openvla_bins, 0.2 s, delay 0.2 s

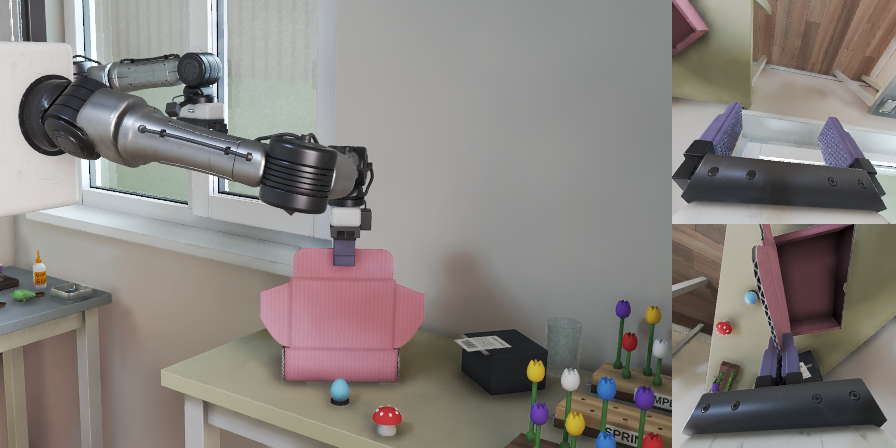R 15 64 1576, -2 98 21, -2 -21 98, 3. L -294 -161 1859, -2 98 21, -81 -14 57, 94. Base. Camera 1573, 2 -98 -21

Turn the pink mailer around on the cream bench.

140 127 134 129 80 117 0 128 128 128 128 128 128 255 128 128 128
